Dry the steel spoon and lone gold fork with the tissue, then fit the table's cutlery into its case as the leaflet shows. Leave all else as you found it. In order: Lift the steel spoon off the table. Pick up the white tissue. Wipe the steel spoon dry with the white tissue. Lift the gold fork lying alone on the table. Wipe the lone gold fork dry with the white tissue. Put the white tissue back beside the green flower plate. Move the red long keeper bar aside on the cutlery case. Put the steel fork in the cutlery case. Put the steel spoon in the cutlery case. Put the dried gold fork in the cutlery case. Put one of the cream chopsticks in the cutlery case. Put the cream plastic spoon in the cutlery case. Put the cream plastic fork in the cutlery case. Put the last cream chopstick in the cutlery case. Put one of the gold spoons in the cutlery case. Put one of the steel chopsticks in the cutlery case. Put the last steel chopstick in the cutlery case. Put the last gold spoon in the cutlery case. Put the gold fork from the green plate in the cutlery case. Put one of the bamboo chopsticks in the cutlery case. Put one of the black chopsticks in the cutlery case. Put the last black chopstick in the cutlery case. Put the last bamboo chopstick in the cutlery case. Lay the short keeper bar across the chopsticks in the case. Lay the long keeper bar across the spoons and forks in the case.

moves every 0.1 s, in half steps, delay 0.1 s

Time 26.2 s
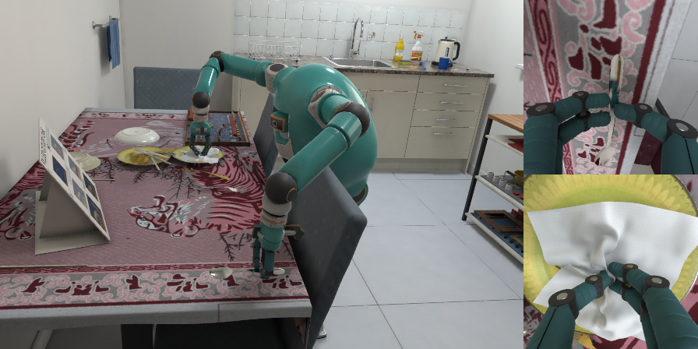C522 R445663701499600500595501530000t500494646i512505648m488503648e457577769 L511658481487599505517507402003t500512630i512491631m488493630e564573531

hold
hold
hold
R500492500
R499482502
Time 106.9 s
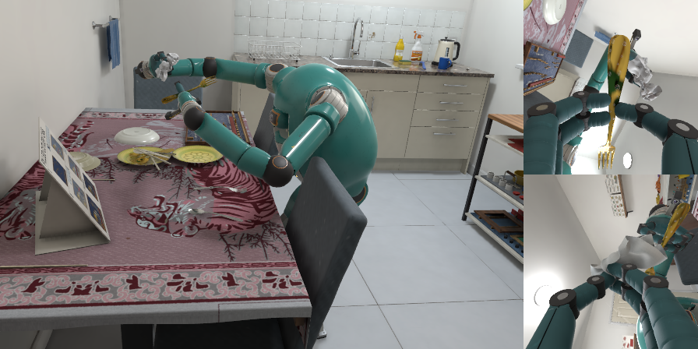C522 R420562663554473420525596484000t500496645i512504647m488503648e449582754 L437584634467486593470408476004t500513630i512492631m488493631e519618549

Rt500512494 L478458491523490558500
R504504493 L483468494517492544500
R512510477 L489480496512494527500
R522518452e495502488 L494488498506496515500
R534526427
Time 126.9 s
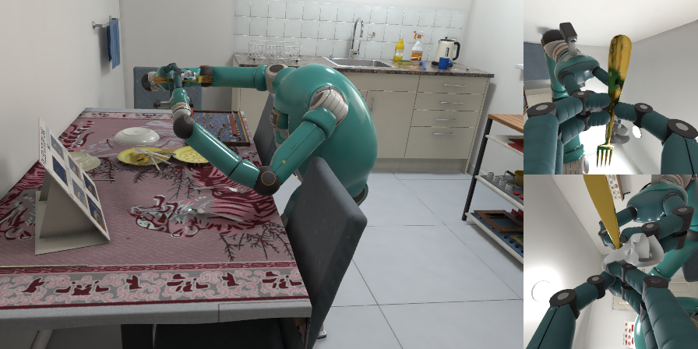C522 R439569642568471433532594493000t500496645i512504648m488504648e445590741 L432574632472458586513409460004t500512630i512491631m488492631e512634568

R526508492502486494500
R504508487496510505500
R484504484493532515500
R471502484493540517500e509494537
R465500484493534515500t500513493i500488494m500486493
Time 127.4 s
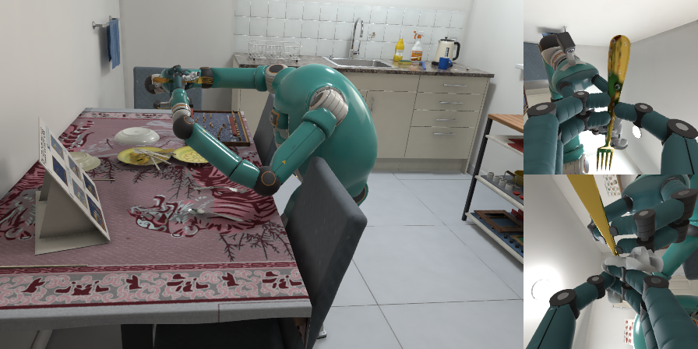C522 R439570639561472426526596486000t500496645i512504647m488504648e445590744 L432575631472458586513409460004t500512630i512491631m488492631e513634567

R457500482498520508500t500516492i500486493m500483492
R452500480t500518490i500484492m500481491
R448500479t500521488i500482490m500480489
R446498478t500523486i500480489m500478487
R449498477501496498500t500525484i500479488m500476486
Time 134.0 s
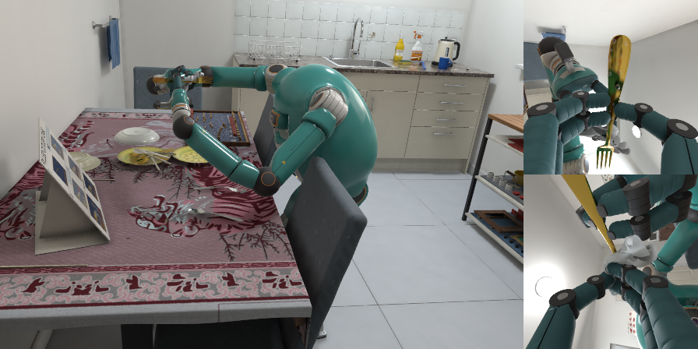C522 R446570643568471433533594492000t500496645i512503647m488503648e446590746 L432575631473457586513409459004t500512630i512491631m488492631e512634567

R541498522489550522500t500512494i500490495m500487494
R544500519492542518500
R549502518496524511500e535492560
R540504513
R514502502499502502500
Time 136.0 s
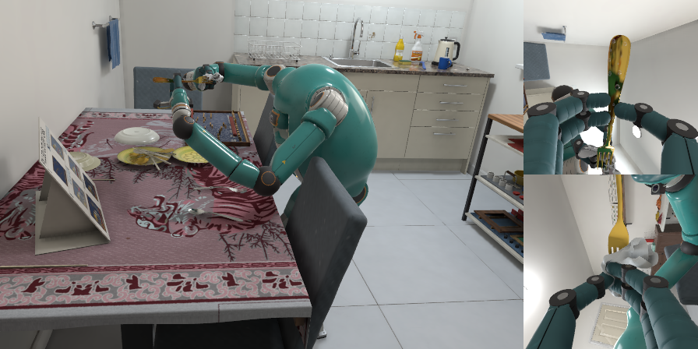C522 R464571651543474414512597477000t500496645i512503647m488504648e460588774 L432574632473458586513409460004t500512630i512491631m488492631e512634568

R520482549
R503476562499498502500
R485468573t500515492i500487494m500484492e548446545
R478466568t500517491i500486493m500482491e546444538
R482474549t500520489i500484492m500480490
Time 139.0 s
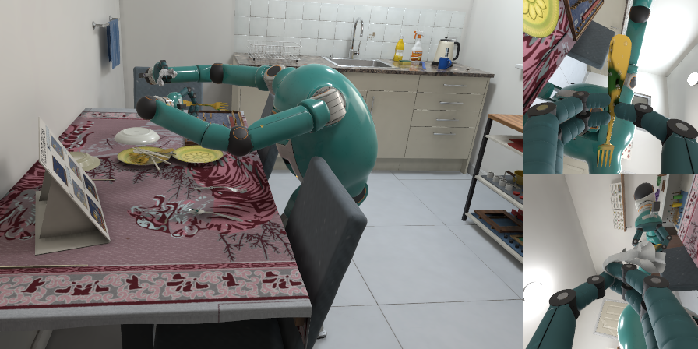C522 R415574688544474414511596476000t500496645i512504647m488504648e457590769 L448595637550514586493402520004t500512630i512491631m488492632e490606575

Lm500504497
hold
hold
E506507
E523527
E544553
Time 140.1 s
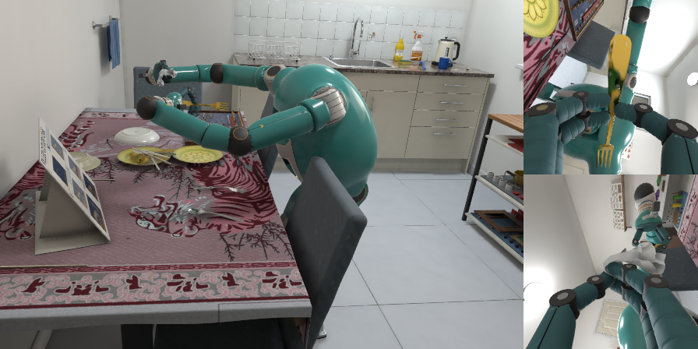C522 R415574688544474414511596476000t500496645i512504647m488504648e457590769 L448595637550514586493402520004t500512630i512492631m488492631e490606575

hold
hold
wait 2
R493508496513500499500 L500508493488496492500
R488518490529500495500 L500516486473490483500
R484534477550502492500 L498526477456484469500
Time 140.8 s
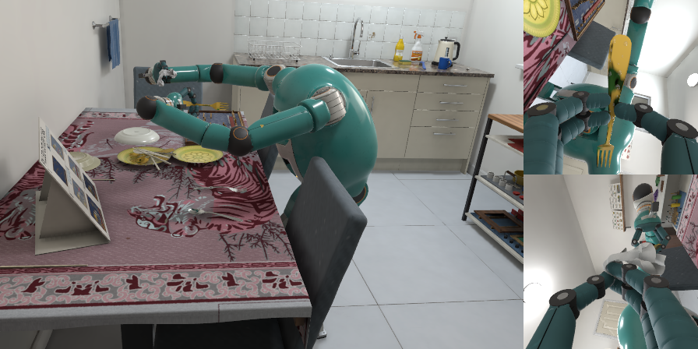C522 R414575687544476413512597480000t500496645i512504647m488504648e456589769 L448596637549515586491403523004t500512630i512492631m488492631e491605574

R482550465569506490500 L499536473441480459500
R482562448577510488500t500514493i500488494m500485493 L498542470434476455500
R485568431578514486500t500516492i500486494m500483492 L499544468434470455500
R493570412576522490500t500519489i500484492m500482490 L500548467436462459500
R499568402571528494500t500521488i500482491m500480489e483446456 L498550466440454464500i500503499m500505496
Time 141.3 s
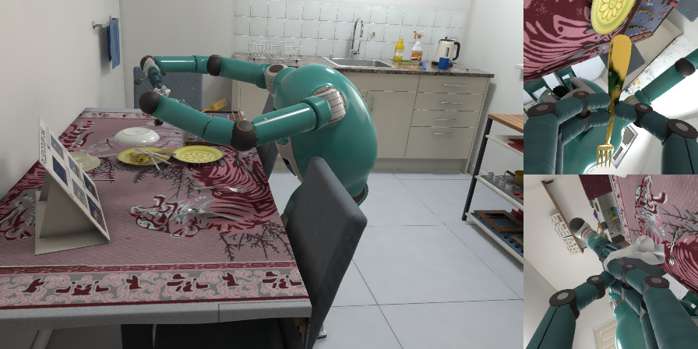C522 R409590676538526411523590536000t500496645i512504647m488503648e453579763 L448606630543542580452436560004t500512630i512492631m488492631e493598566

R504564402560528496500t500523486i500481490m500478488e481448445 L498554466442450465500
R505558408550528497500t500525484i500479489m500477487e479458436 L498554466442448465500
R505550422542524498500e483470439 L497554467440448464500
R506540439531520501500i500479488e486480448 L498554470442446465500
R506524458519514500500e494482465 L498552470447440471500
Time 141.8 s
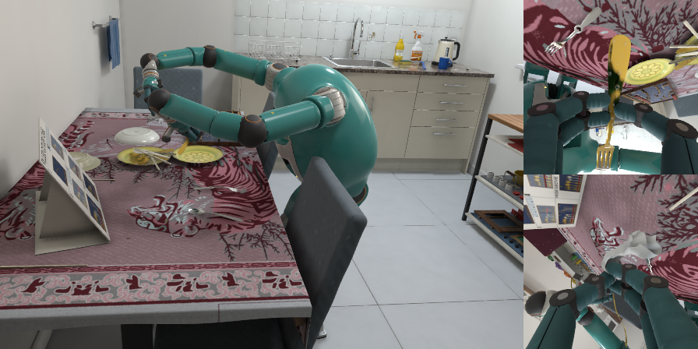C522 R409608652521568430540560570000t500496645i512503647m488503648e447568748 L447622620529570565413492548004t500512630i512491631m488492631e499591557

R504518476512508500500t500520488i500483491m500481489 L501554469452434478500
R500506488t500514493i500488495m500486493 L500554467455430485500
R500502496503502499500t500512494i500490495m500487494 L499554468458428487500
L498556470457426489500
R502500501500500500500 L499560468457424489500
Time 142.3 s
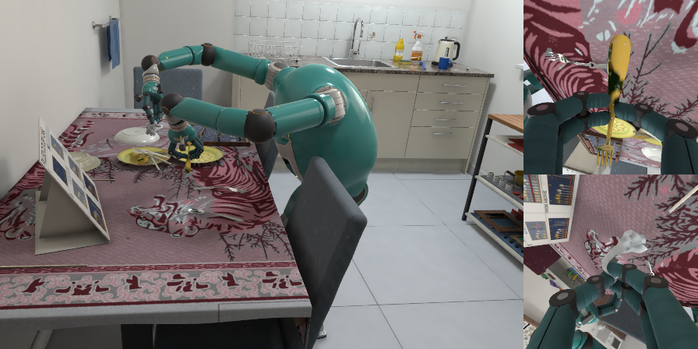C522 R410612646516575436545553572000t500496645i512503647m488503648e446566742 L447637611513590542403520486004t500512630i512491631m488492631e505586551

L499560468462424492500
L499562468466422497500
L500560471470422506500
L500556474474424511500
L500550478478434512500
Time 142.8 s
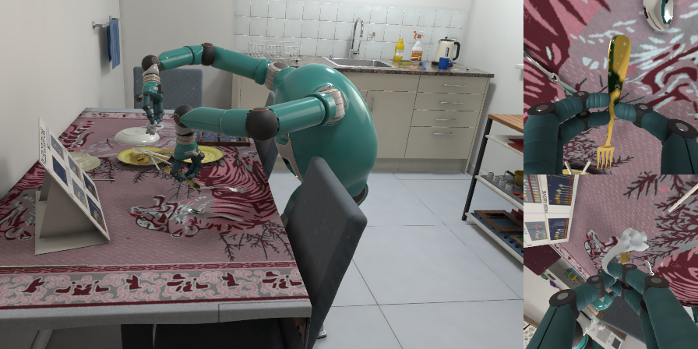C522 R410612646516575436545553572000t500496645i512504647m488503648e446566742 L446653602497599513438508422004t500512630i512491631m488493631e506584550

L499542483482446510500e490506508
L499528487488462507500
L498516492492476505500
L500508496
hold
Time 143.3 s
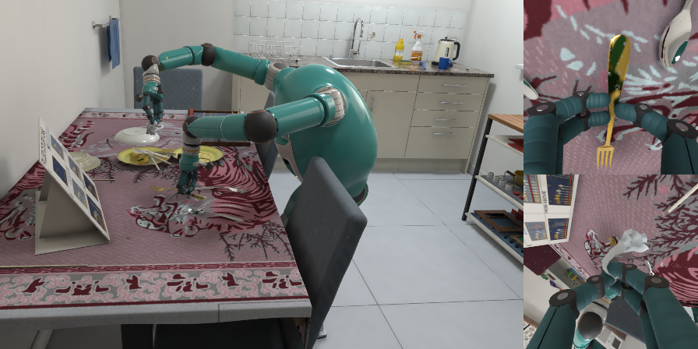C522 R410612646516575436545553572000t500496645i512504647m488503648e446566742 L446663597488599495478492403004t500512630i512491631m488493631e505586551

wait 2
L500502500
L500506500
L500508500
L500508500
L500510500
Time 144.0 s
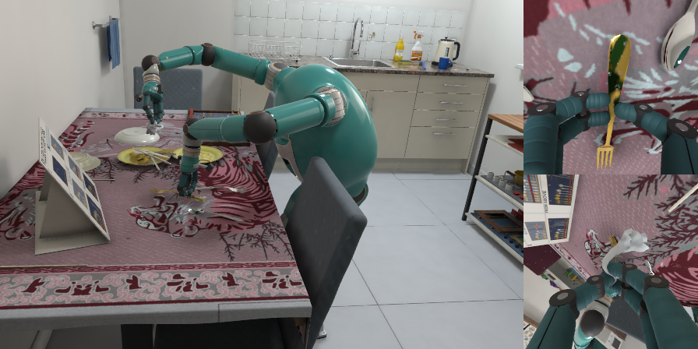C522 R410612646516575436545553572000t500496645i512504647m488503648e446566742 L446664597488599494478492403004t500512630i512491631m488493631e505587551

L500510500
L500508500
L500508500
L500510500
L500510500
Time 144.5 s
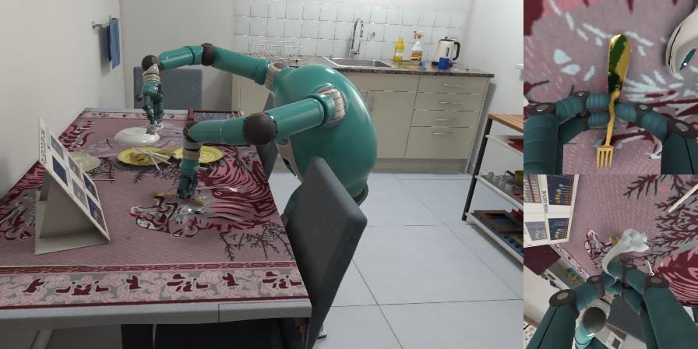C522 R410612646516575436545553572000t500496645i512504647m488503648e446566742 L446667597488599495478492403004t500512630i512491631m488493631e505588551

L500506500t500498499i500502500m500502499
Lt500501500i500501500m500501500
Lt500502500i500498500m500498500
Lt500503500i500497500m500497500
Lt500504500i500495500m500495500
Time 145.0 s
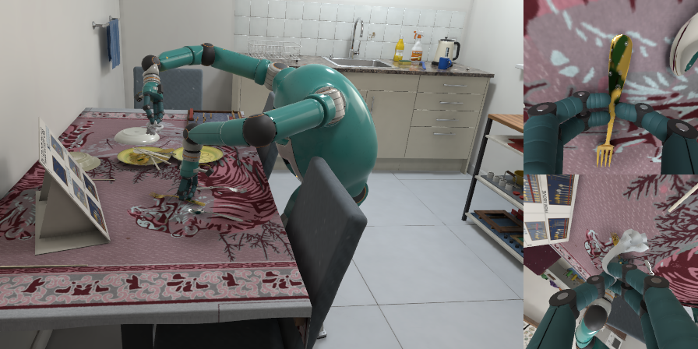C522 R410612646516575436545553572000t500496645i512504647m488503648e446566742 L446668597488599495478492403005t500514631i512491631m488492631e505589552

Lt500508501i500491500m500490500
Lt500506499
Lt500503499
hold
Li500499499m500499499
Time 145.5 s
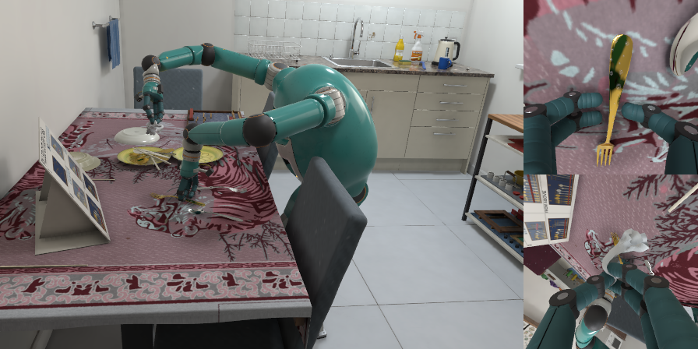C522 R410612646516575436545553572000t500496645i512504647m488503648e446566742 L446668597488599495478492403022t500520630i512482631m488482631e505589551

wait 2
L500498500
L500494500
L500490500
L500488500
L500488500
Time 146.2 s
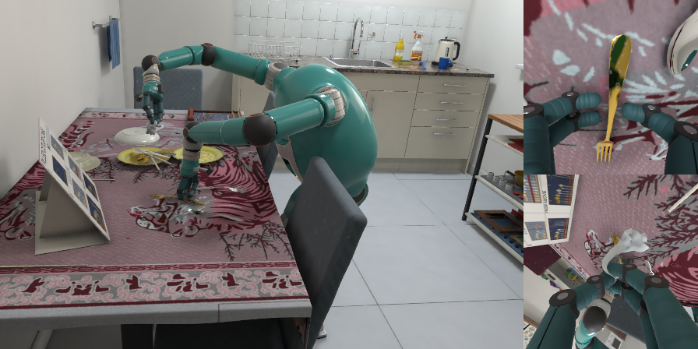C522 R410612646516575436545553572000t500496645i512504647m488503648e446566742 L446667597488599494478492403022t500520630i512482630m488482630e505589551

L500488500
L500488500
L500488500
L500488500
L500488500
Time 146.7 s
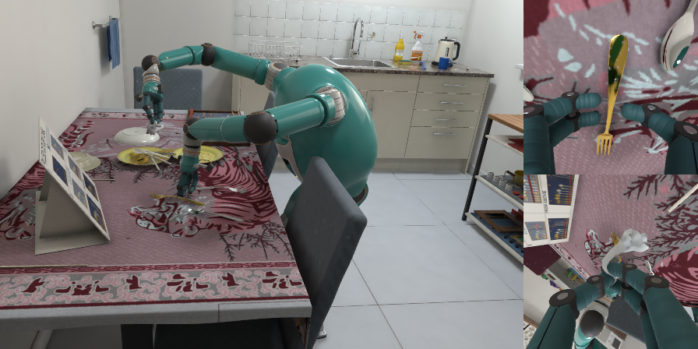C522 R410612646516575436545553572000t500496645i512504647m488503648e446566742 L446664597487599495478492403022t500520630i512482630m488482630e505587551

L500488500
L500488500
L500490500
L500490500
L500488500
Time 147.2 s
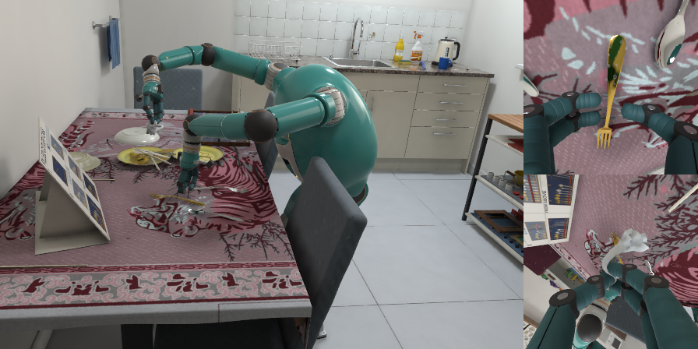C522 R410612646516575436545553572000t500496645i512504647m488503648e446566742 L446661597488599495478492403022t500520630i512482630m488482630e505586551

L500486500
L500488500
L500488500
L500492500
L500496500
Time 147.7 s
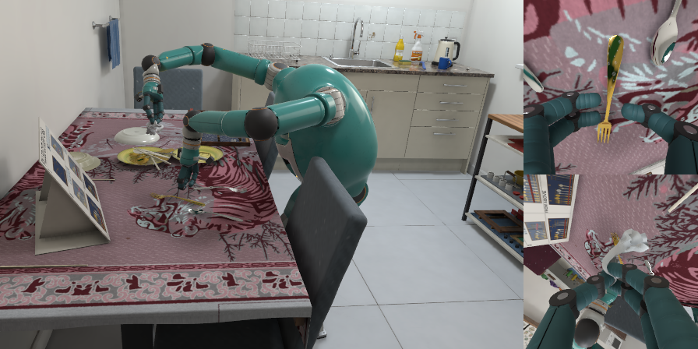C522 R410612646516575436545553572000t500496645i512504647m488503648e446566742 L446657597487599495478492403022t500520630i512482630m488482630e506584550

hold
hold
R513510484499500497500 L502482494
R527524465500500493500 L505460482
R546546444498500489500 L513434461e531456477
R558566428497500486500 L524418441
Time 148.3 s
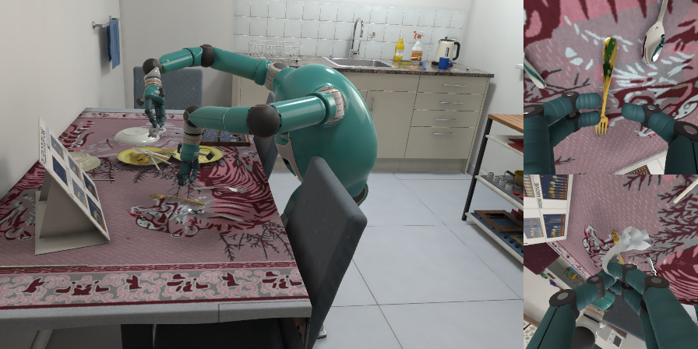C522 R415617639520574435547551572000t500496645i512504647m488503648e445568738 L447649593487599494478492403022t500520630i512482630m488482630e509579548

R564578423498500484500 L533420424
R562582426499500487500 L542434410
R552572438498500489500 L544442407
R541560455499500490500 L542444410
R526542471499500494500 L535452425
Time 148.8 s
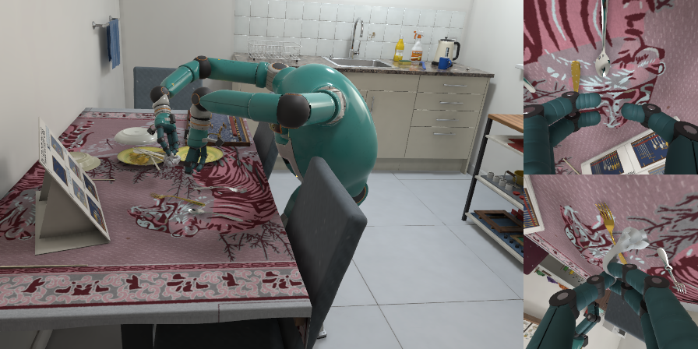C522 R429635622528570434552546572000t500496645i512504647m488503648e443578728 L456632573487599495478492403022t500520630i512482630m488482630e525570539

R515526481499500497500 L528464439
Ri500489495 L518476457
R501502498 L512484474
hold
L501498498
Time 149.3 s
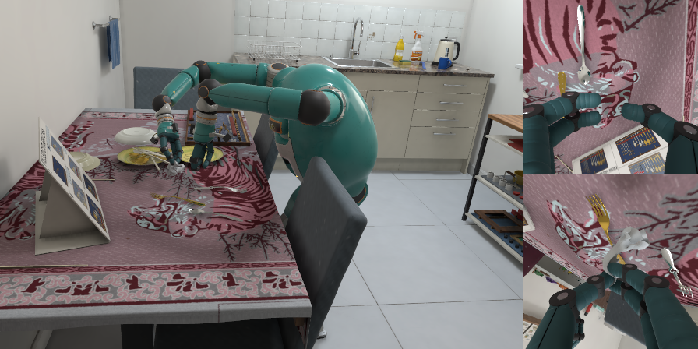C522 R432640619529570435553545572000t500496645i512504647m488503648e442582724 L462625560487599494478492403022t500520630i512482630m488482630e538566535

R500500500
hold
hold
hold
R500520486e499510480
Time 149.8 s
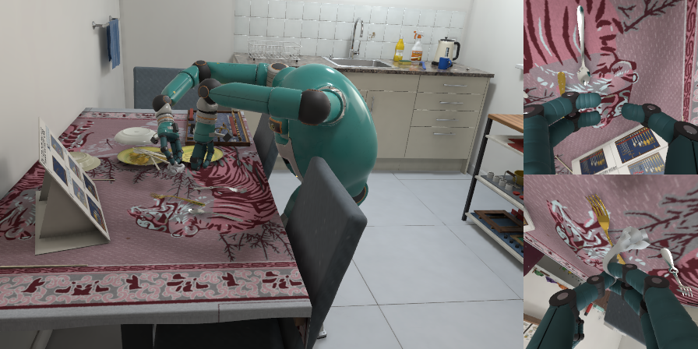C522 R432640619529570434553545572000t500496645i512504647m488503648e442582724 L462625560487599494478492403022t500520630i512482630m488482630e538566535

R500544467e501524462
R503564452 Le499494502
R500572445
R494568446t500514493i500488495m500486493
R488556449t500516492i500486494m500484492
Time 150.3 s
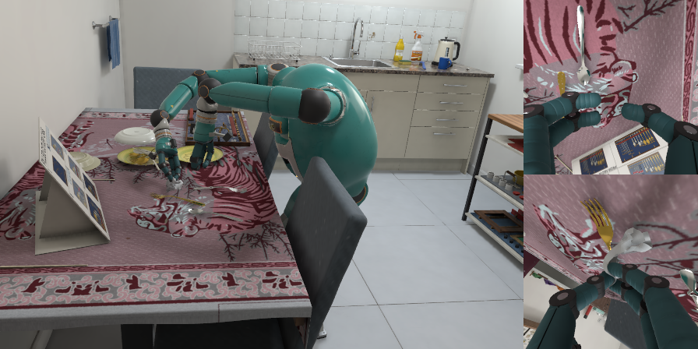C522 R432654608530570435553545572000t500496645i512504647m488503648e443590713 L462624560487599494478492403022t500520630i512482630m488482630e538566535

R481534459t500519489i500484492m500482490
R484520473t500513493i500488494m500487493
R490508486t500512494i500489495
L500500500
hold
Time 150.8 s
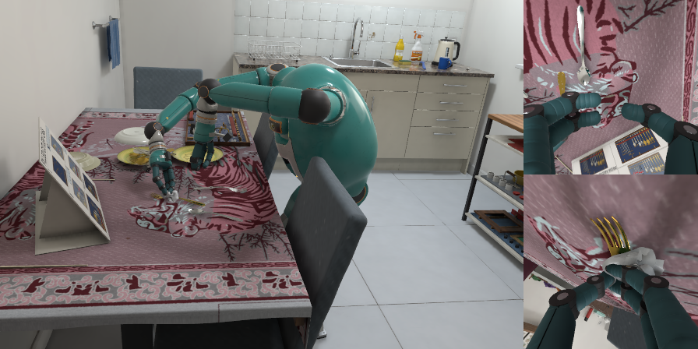C522 R428661600529570434553545572000t500495645i512504647m488503648e447599700 L462625560487599494478492403022t500520630i512482630m488482630e538566535

hold
R500502500
R503504499
R506508499
Rt500514493m500486493
R513508499501500506500t500517491i500487493m500484492
R526504493506500513500t500519489i500485492m500483490
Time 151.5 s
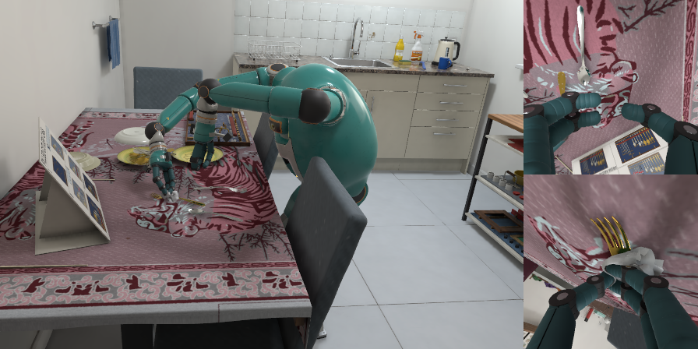C522 R428661600528570434553546571000t500495645i512503647m488503648e447598701 L462625560487599494478492403022t500520630i512482630m488482630e538566535

R534500488507500522500t500521488i500483491m500481489
R535496487509498530500t500523486i500481490m500479488
R535496490510498533500t500525484i500479489m500477487
R542498487508500532500t500523486i500481490m500479488
R549498484506500523500t500518490i500486493m500483491
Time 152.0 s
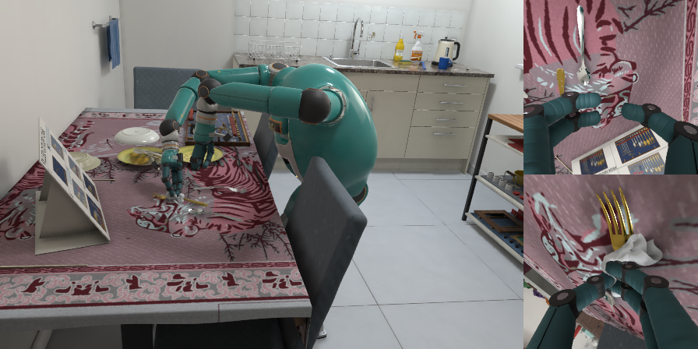C522 R436661598510579440541552575000t500496645i512503646m488503648e447580697 L462625560487599494478492403022t500520630i512482630m488482630e538566535

R553500484505498515500t500512494i500490496m500488494
R553502484
R553504484501500506500
R553506484502500504500
R556504484
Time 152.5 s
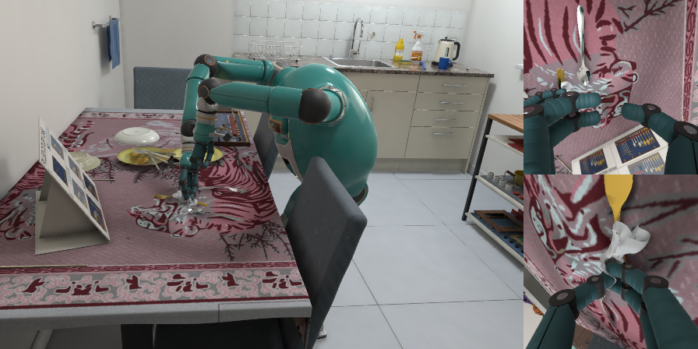C522 R449662594501582442535554577000t500495645i512503647m488503648e455565682 L462625560487599494478492403022t500520630i512482630m488482630e538566535

R556508484
R555510485
R549510487
R538508489
R512508496
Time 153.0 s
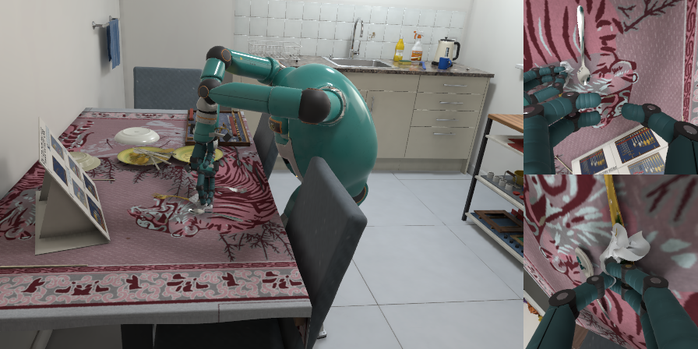C522 R462664590500582443535554577000t500495645i512503647m488503648e467559670 L462625560487599494478492403022t500520630i512482630m488482630e538566535

R478506507t500514493i500489495m500486493
R452504514t500517492i500488494m500484492
R443508518t500519490i500486493m500482491
R443512518t500522487i500484491m500480489
R442514520t500524486i500483491m500478488
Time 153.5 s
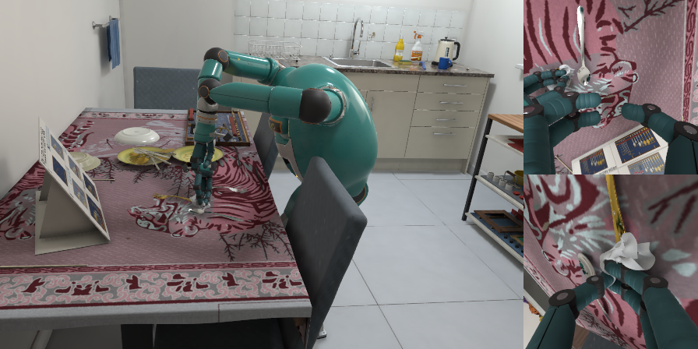C522 R457664591501582442535554577000t500495645i512502646m488503648e461562675 L462625560487599494478492403022t500520630i512482630m488482630e538566535

R438516522501500498500t500526484i500481489m500477486
R435518522499500494500
R434520524499500490500
R436522525498502489500
R440526526496502483500
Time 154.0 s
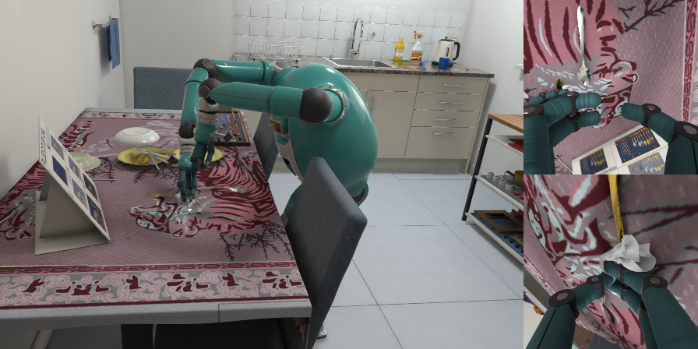C522 R443663595505581441537553576000t500495645i512501646m488502648e448579693 L462625560487599494478492403022t500520630i512482630m488482630e538566535

R447532523493500474500
R451536523491500466500
R452542526492500464500
R467542522495500478500
R491538513501500506500
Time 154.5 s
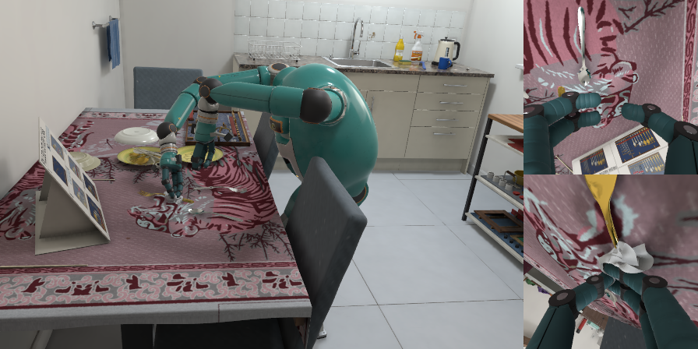C522 R434662597523573436549548573000t500495645i512501646m488502648e447596699 L463624560487599494478492403022t500520630i512482630m488482630e538566535

R510528507507500526500
R519520503510498533500
R533512497509498530500
R548508493507498522500
R543506492504498512500
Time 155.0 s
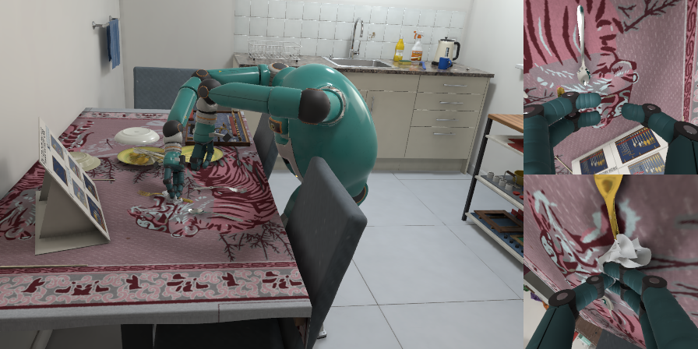C522 R437663597507580441539552576000t500495645i512501646m488502648e447581695 L462625560488599494478492403022t500520630i512482630m488482630e538566535

R521504497
hold
hold
hold
R502502501
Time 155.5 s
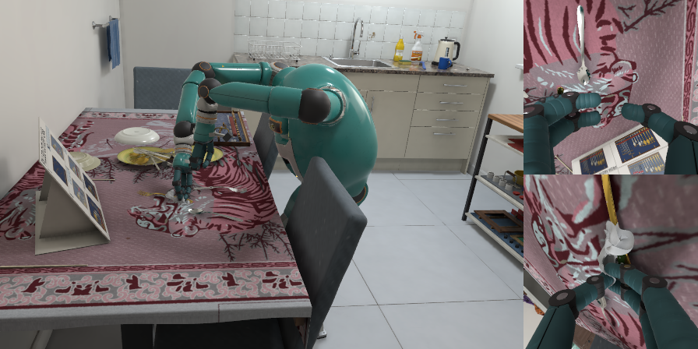C522 R441663596504581442537553576000t500495645i512501646m488502648e448578693 L462624560487599494478492403022t500520630i512482630m488482630e538566535

R520506494501500503500
R544508488502500508500
R556506484
R556504484502498504500
R554504483
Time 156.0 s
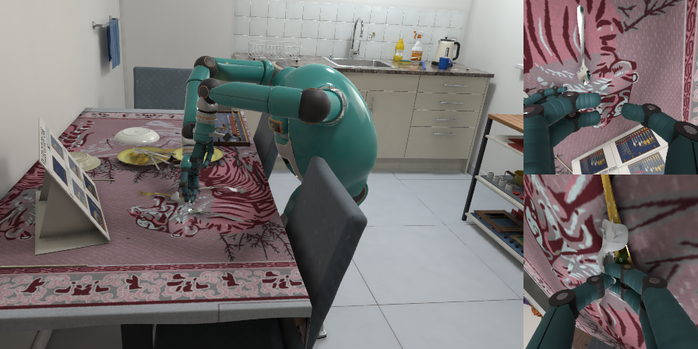C522 R450664594501582443535554577000t500495645i512501646m488503648e455568682 L462625560487599494478492403022t500520630i512482630m488482630e538566535

R555502485t500524485i500483490m500478487
R555504485t500519490i500487493m500483491
R553506484501500498500t500513494i500492496m500488494
R530504491t500514493i500491495m500487493
R504502500t500517491i500489494m500484492
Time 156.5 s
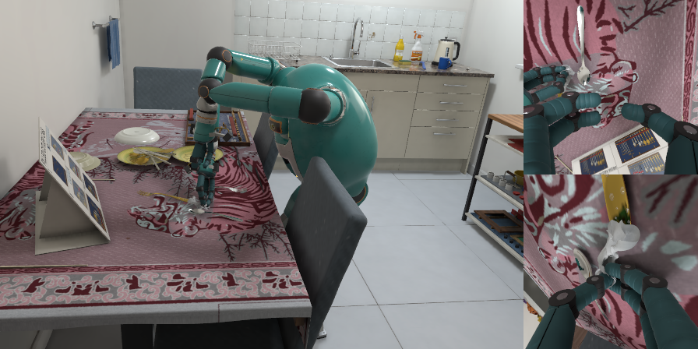C522 R463664590500582443535554577000t500495645i512502646m488503648e468559668 L462624560487599494478492403022t500520630i512482630m488482630e538566535

R476504508t500519489i500487493m500482490
R455504514500500500500t500521488i500485492m500480489
R444506516t500524486i500483491m500478488
R444510516t500526484i500481489m500477486
R443512518
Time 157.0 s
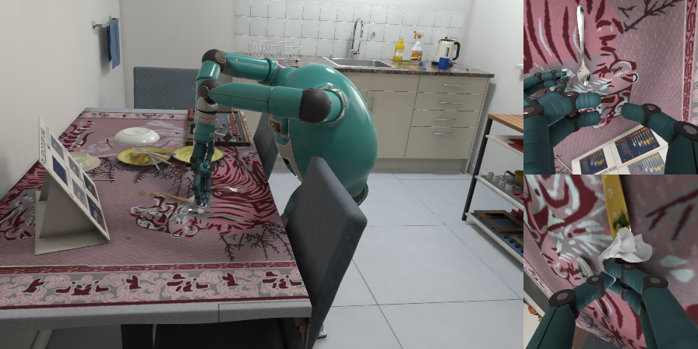C522 R456664592501582443535554577000t500496645i512502646m488503648e459564677 L462625560487599494478492403022t500520630i512482630m488482630e538566535

R439512520501502498500
R438514522499502494500m500477487
R438516522498502492500
R437522524499500487500
R442526524496500481500
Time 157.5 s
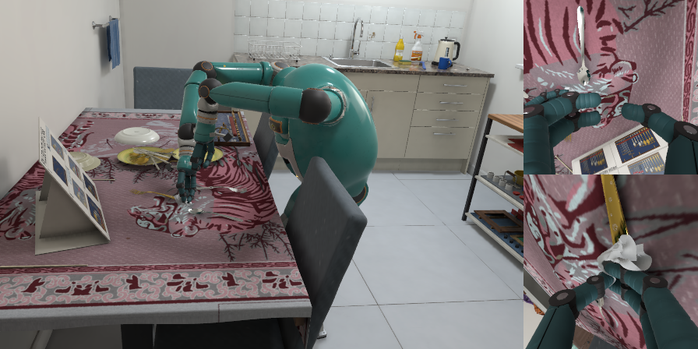C522 R443664595504581441537554576000t500496645i512501646m488503648e449578691 L462625560487599494478492403022t500520630i512482630m488482630e538566535

R449530524494502472500
R456536524493502467500
R464538522495500471500
R473540520498500482500
R489534514502500504500
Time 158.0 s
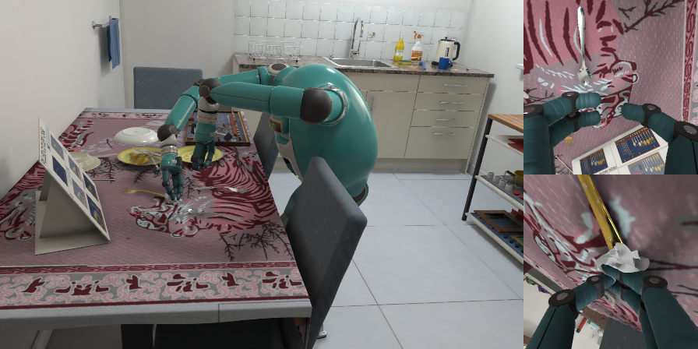C522 R435664597522573436548549573000t500495645i512500646m488502648e447598700 L463624560487599494478492403022t500520630i512482630m488482630e538566535

R503528509508500524500
R518520502512500534500
R532512499511498531500
R547508494507498522500
R553506489504500512500t500526484i500482490
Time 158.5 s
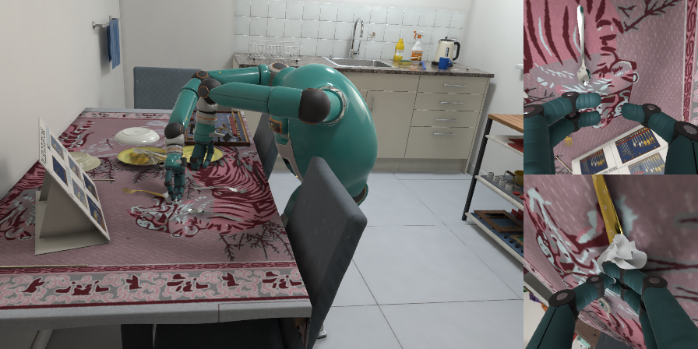C522 R438664597506581441538553576000t500495645i512501646m488502648e447582695 L462625560487599494478492403022t500520630i512482630m488482630e538566535

R556504486503498507500
R556504486501498506500
R555504485502498504500
R556506484
R557506485
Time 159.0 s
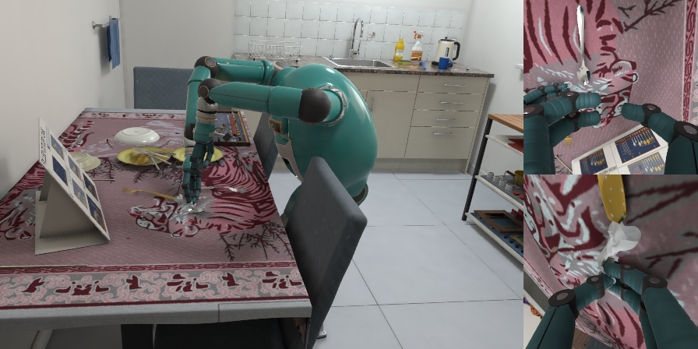C522 R451665593500582443534554577000t500495645i512501646m488502648e456568681 L462624560487599494478492403022t500520630i512482630m488482630e538566535

R556506487
R556506487
R556506487
R548504488501500498500
R537504491
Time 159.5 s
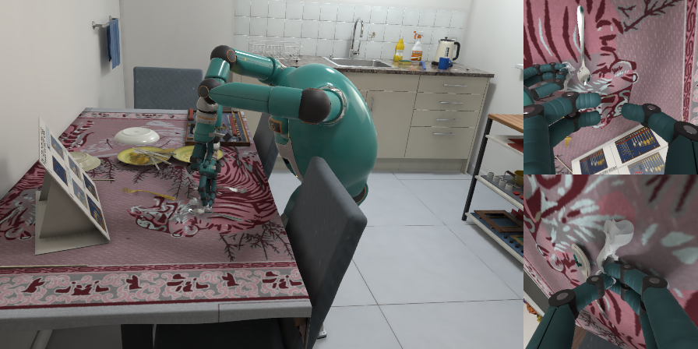C522 R463665590500582442534554577000t500495645i512501646m488502648e472557665 L462625560487599494478492403022t500520630i512482630m488482630e538566535

R522504495
hold
hold
hold
R518486495
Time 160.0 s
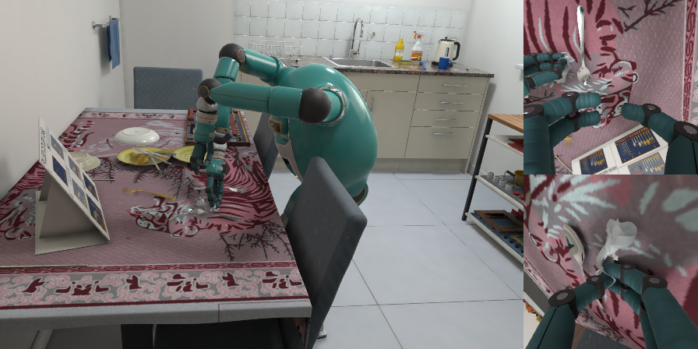C522 R468664588500582443535554577000t500495645i512501646m488502648e478555661 L462625560487599494478492403022t500520630i512482630m488482630e538566535

R531466496501498498500
R530436517498498492500t500523486i500483491m500479488
R517418547497500486500t500518490i500488494m500484491
R492424559495500485500t500514493i500491496m500487493
R471442560494500484500t500516491i500489494m500485492
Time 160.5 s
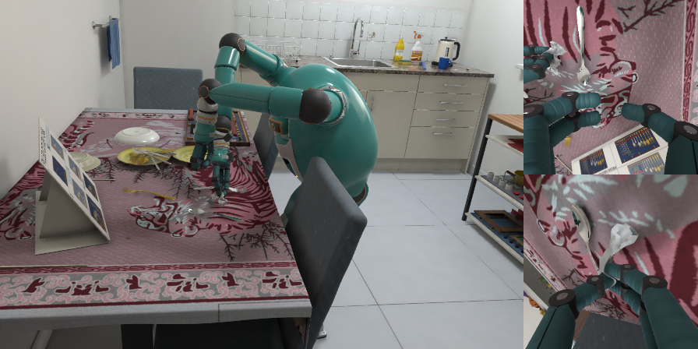C522 R474650594505581442538553576000t500495645i512501646m488503648e472542673 L462625560487599494478492403022t500520630i512482630m488482630e538566535

R451458557495500482500t500519490i500487493m500483491
R423472553495500482500t500521488i500485492m500481490e365612679
R396486550495502482500t500524486i500483491m500479488
R389494547496500481500t500526484i500481489m500477487
R382498550494500480500t500520489i500485493m500482490
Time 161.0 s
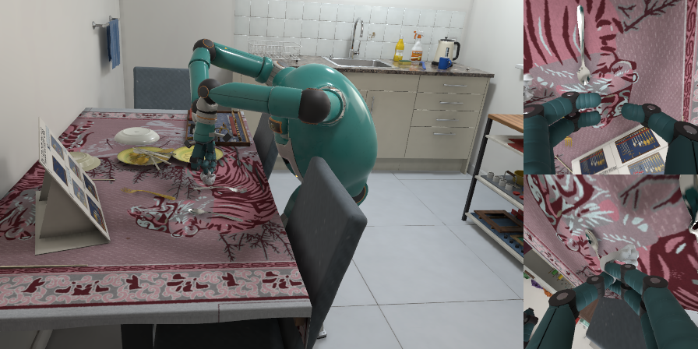C522 R457642608518576438546549574000t500496645i512502646m488503648e444568713 L462625560487599494478492403022t500520630i512482630m488482630e538566535

R390500548493500481500t500521488i500485492m500481490
R407500540495500485500t500515493i500489495m500485493
R435498527498500489500t500513494i500491496m500488494
R460500514498500492500
R478500507
